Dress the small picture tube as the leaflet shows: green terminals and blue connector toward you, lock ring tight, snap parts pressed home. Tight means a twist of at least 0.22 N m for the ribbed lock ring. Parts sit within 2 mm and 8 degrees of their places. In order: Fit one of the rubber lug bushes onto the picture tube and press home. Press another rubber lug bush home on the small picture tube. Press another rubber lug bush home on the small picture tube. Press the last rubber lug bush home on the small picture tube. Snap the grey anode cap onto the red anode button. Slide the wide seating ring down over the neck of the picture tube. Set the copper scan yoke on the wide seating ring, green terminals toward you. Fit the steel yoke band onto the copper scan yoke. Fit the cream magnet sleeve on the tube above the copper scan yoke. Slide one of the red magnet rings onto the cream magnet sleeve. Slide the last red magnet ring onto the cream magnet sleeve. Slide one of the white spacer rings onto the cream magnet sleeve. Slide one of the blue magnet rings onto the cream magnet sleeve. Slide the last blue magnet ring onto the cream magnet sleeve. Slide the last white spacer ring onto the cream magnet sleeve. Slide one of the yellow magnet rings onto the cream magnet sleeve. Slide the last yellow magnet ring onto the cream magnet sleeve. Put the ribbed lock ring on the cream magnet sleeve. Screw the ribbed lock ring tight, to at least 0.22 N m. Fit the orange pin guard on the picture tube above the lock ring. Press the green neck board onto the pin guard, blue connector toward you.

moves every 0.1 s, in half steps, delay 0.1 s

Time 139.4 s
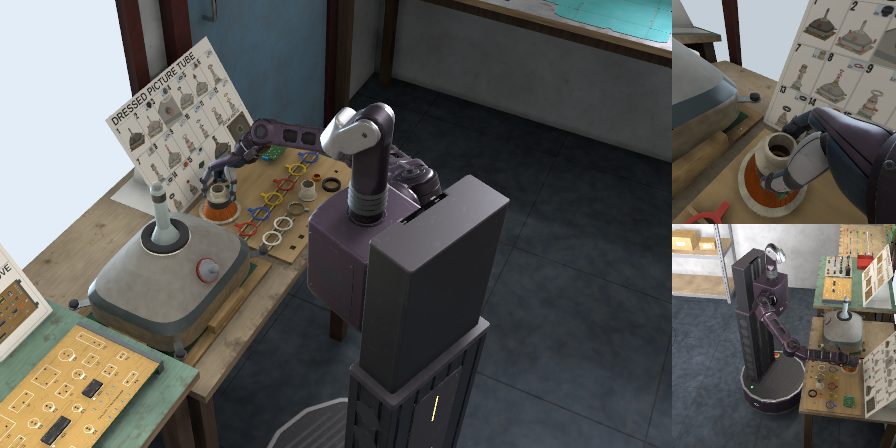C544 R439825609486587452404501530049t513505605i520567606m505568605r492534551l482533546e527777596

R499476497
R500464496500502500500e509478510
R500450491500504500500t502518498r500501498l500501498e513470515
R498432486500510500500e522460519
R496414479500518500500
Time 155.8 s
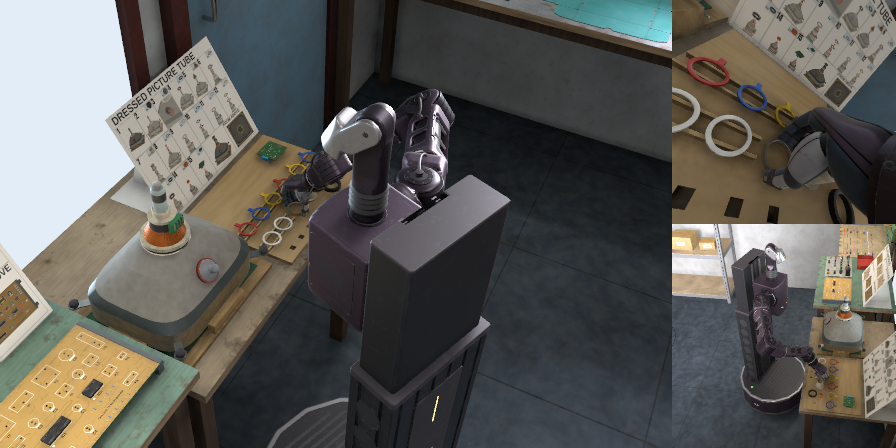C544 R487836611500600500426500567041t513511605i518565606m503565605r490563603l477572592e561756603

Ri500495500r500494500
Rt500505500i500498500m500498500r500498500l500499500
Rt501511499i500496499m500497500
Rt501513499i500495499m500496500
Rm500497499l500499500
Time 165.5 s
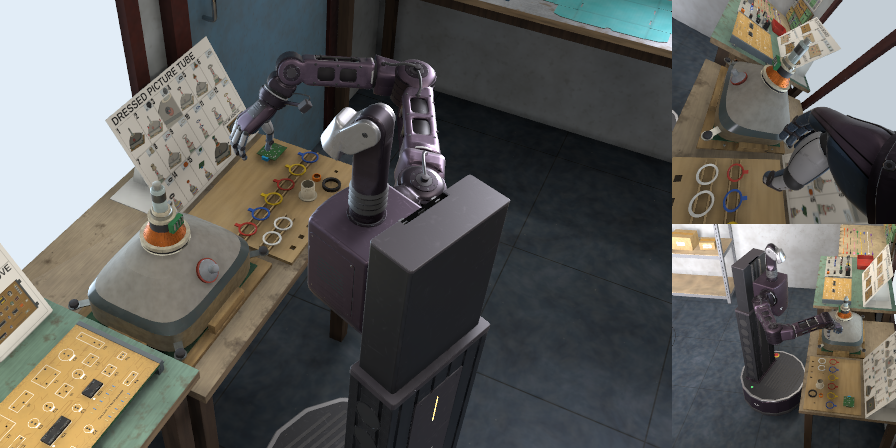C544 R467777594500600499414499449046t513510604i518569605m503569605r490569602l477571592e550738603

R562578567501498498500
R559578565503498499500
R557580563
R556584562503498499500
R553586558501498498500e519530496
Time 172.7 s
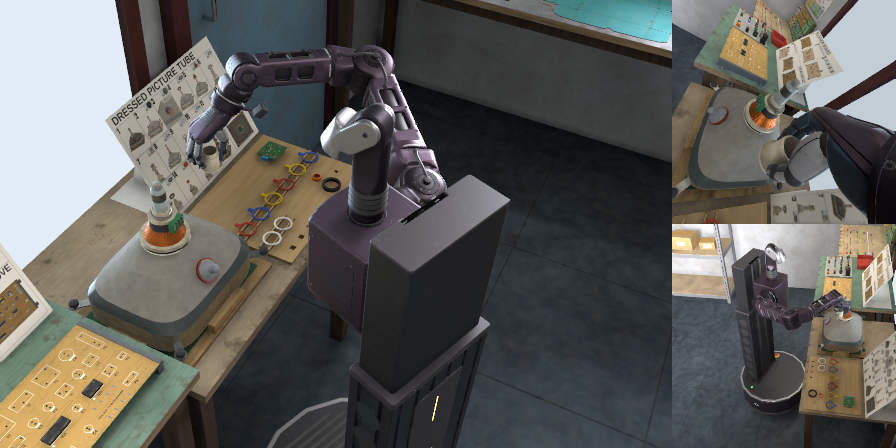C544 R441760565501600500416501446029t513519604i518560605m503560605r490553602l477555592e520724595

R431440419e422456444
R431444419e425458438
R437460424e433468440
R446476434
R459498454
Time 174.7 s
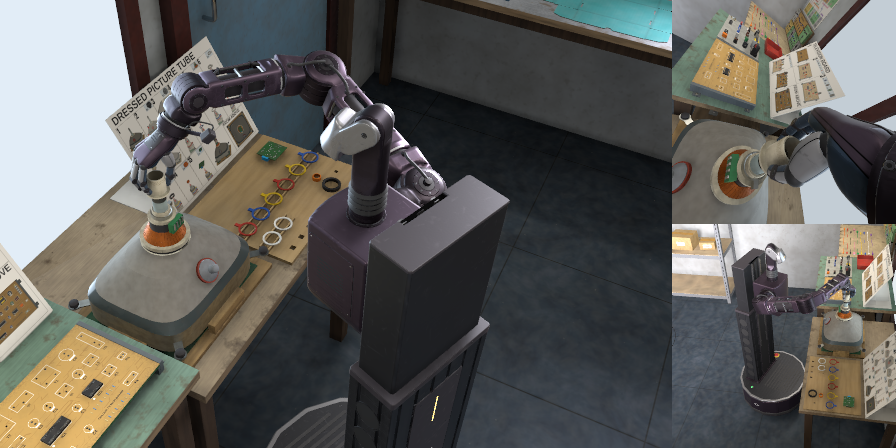C544 R421759542499600500416500446029t511518604i518559605m503560605r490553602l477555592e500721582

R499542497e499516506
R501534498
R501524498t502517496
R501516498
R499512497
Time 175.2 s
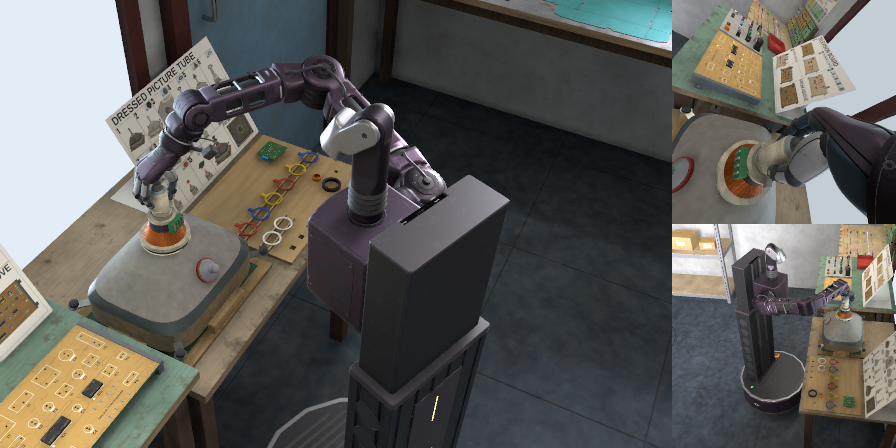C544 R421768542499600500416500446029t512518604i518559605m503560605r490553602l477555592e500724584

R499510497
R501512498
hold
hold
hold
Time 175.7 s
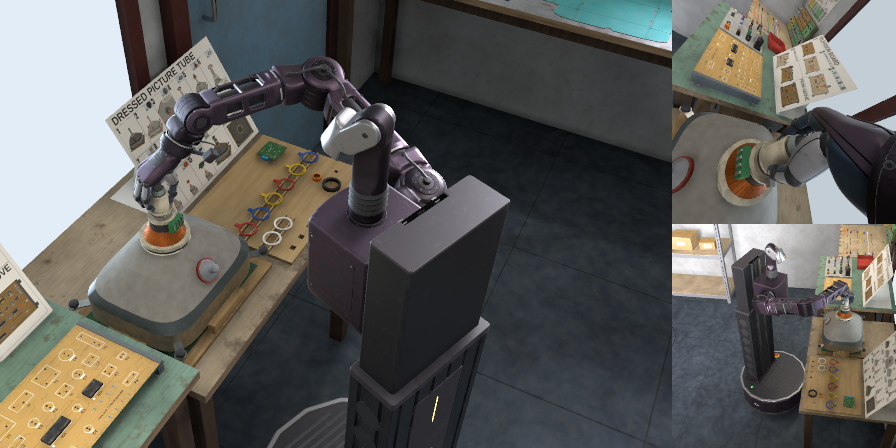C544 R421769542499600500416499446028t512518604i518559605m503560605r490553602l477555592e500725584

R501504498t501509498i500495499m500496499
R501500498t500499500i500499500m500499500
Rt500498500i500502500m500502500r500502500l500502500
R501500498t500496500i500504500m500504500r500505500l500505500
Rt500492500i500509500m500509500r500514500l500514500
R501496498i500509500m500508500r500514500
R499484497t501495500i500505500m500505500
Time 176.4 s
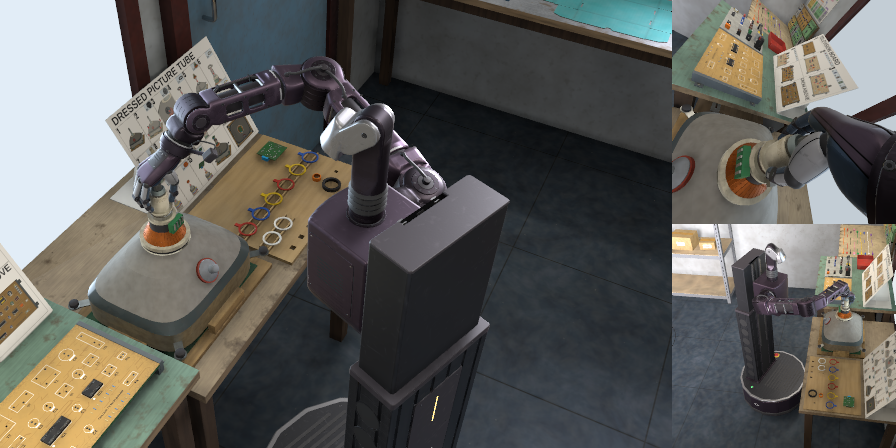C544 R421769542499600500416500446037t512514604i518564605m503564605r490559602l477560592e500725584

R499472497m500501500l500505500
R499458497
R501446498
R501430498e504468486
R502422496e503464484
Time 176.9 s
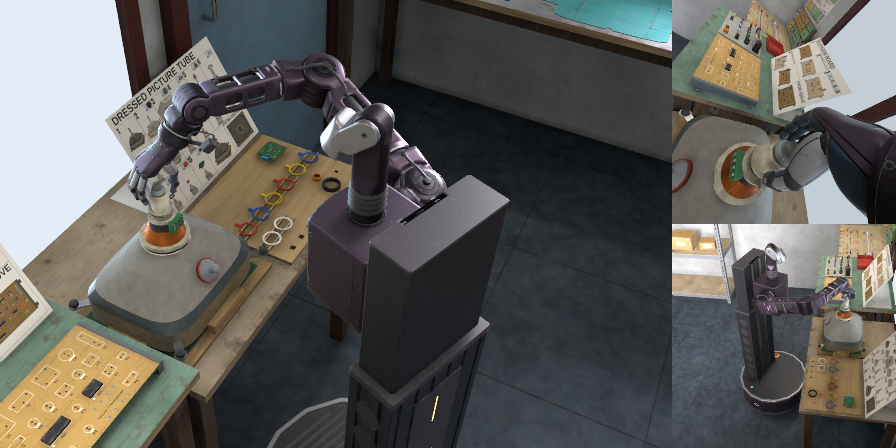C544 R421762542499600500416499446047t513509604i518569605m503569605r490569602l477571592e500722583

R502422496e502462481
R502432496
R501446498
R499460497
R499476497
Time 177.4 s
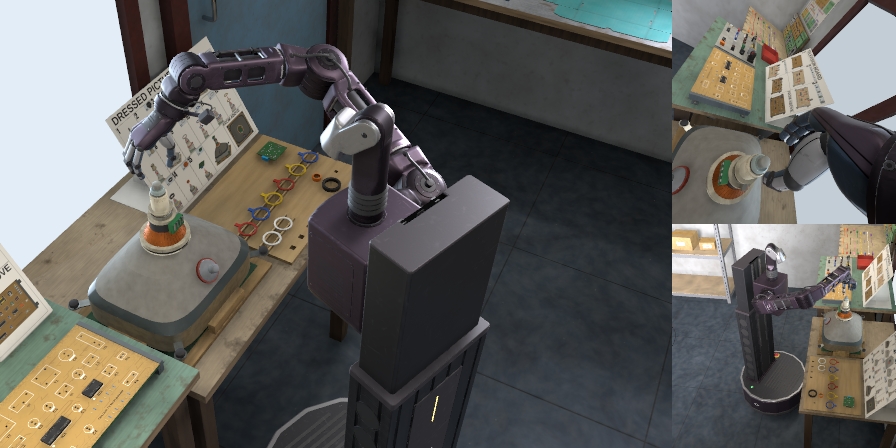C544 R421745542499600500416500446047t513509604i518569605m503569605r490569602l477571592e501714578

hold
hold
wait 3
R501502498
hold
hold
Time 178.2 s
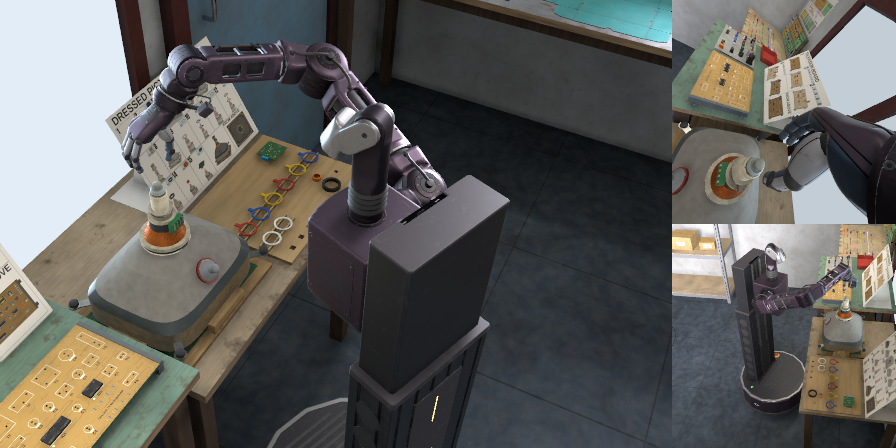C544 R421743542499600500416500446047t513509604i518569605m503569605r490569602l477571592e500714578

hold
hold
B500495505
B500487514
B499476526
B499467536
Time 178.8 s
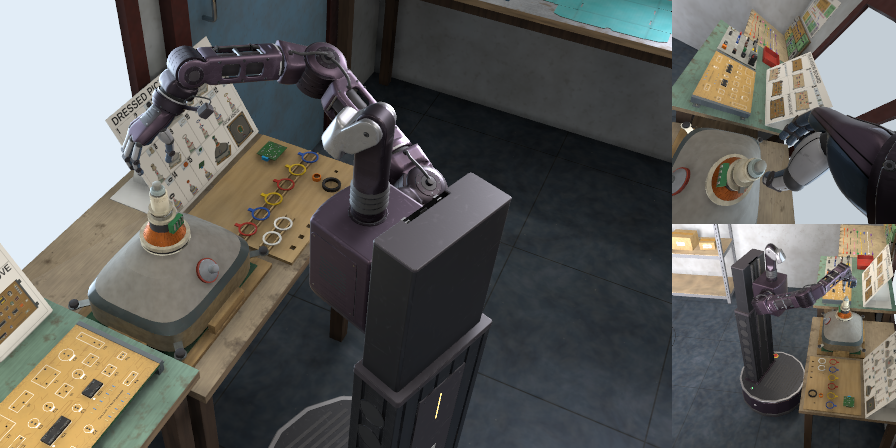C544 R421743541499600501417500444047t513509604i518569605m503569605r490569602l477571592e501714579

B499458546
B500450554
B500444561
B501438568
B501434572
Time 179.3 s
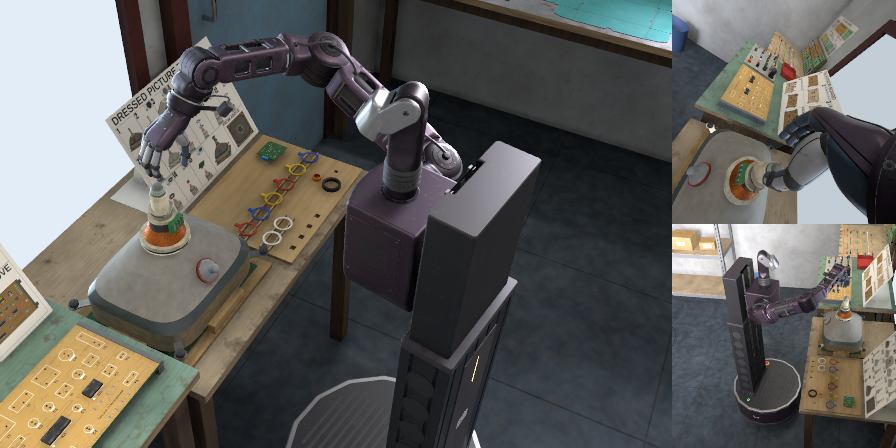C544 R431743537499600500429500429047t513509604i518569605m503569605r490569602l477571592e501714589

B501431575
B502430577
B502431576
B501431576
B501434572
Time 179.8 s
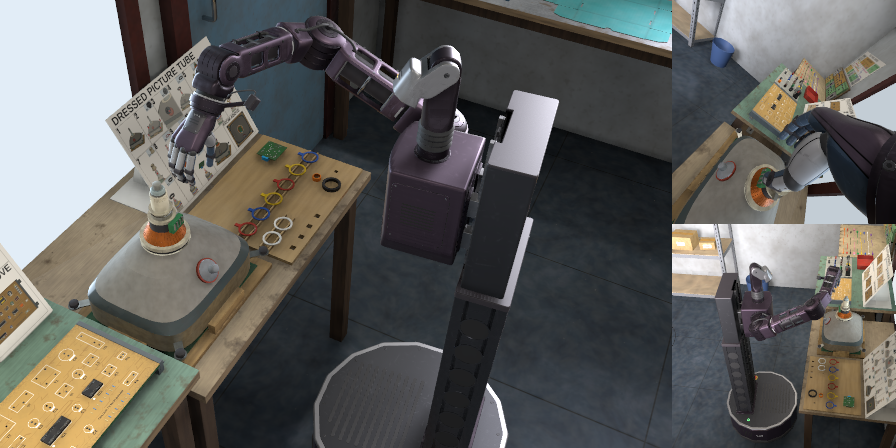C544 R445743536499600500451500413047t513509604i518569605m503569605r490569602l477571592e498714604

B501438568
B500445560
B500451553
B500459545
B500467536
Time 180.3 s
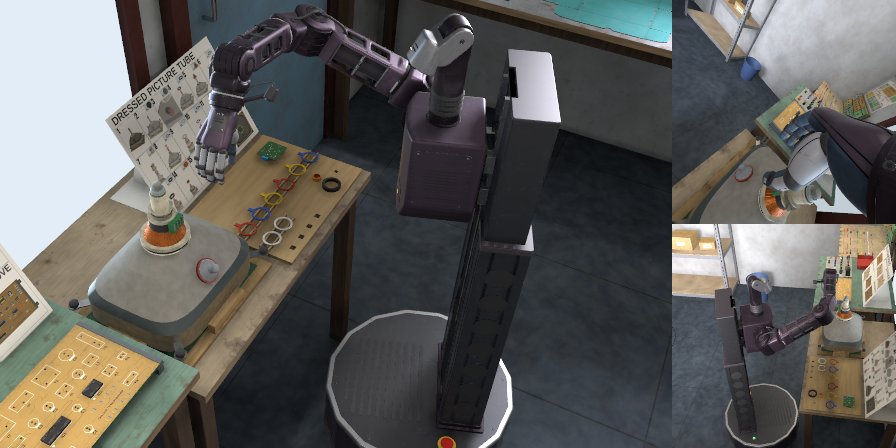C544 R456743537499600500472500404047t513509604i518569605m503569605r490569602l477571592e493714616

B499477525
B499486515
hold
hold
hold
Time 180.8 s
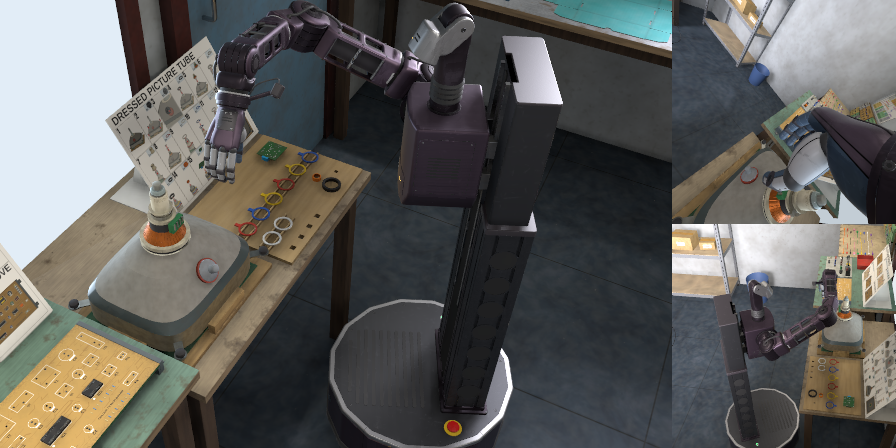C544 R459743538499600500478500402047t513509604i518569605m503569605r490569602l477571592e491714620

hold
hold
R503510508t500498500i500503500m500503500r500503500l500503500
R502522514500498500500
R501540527500492500500i500502500
